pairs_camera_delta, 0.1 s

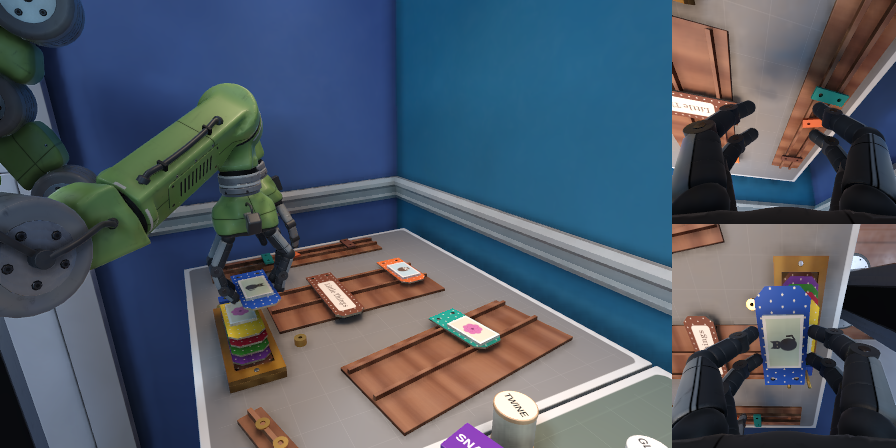R -128 95 640, 6 95 31, -92 18 -36, 53, tips 18 -35 146, 18 34 146, -18 34 146, -18 -35 146. L -126 37 889, 26 87 42, -56 -22 80, 64, tips 18 39 147, 18 -40 147, -18 -40 147, -18 40 147. Base. Camera 386, -5 -95 -31

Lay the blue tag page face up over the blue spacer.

R: position x=-22 y=-8 z=+11 rotation rx=+0.3 ry=+0.7 rz=+1.0 grip=-15 thumb thumb_x=+0 thumb_y=+2 thumb_z=+0 index index_x=+0 index_y=-3 index_z=+0 middle middle_x=+0 middle_y=-3 middle_z=+0 ring ring_x=+0 ring_y=+4 ring_z=-1 | L: position x=+12 y=-4 z=+51 rotation rx=-0.8 ry=-3.7 rz=+0.3 grip=+1 thumb thumb_x=+0 thumb_y=+1 thumb_z=+0 index index_x=+0 index_y=+0 index_z=+0 middle middle_x=+0 middle_y=+0 middle_z=+0 ring ring_x=+0 ring_y=+0 ring_z=+0 | base forward=+0 left=+0 turn_left=+0.0
